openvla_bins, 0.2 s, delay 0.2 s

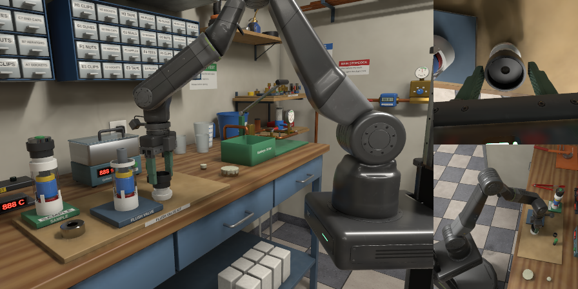R -156 88 834, 3 98 20, 43 -19 88, 66. Base. Camera 321, -3 -98 -19

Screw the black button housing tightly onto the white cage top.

128 131 128 129 145 131 107 128 128 128
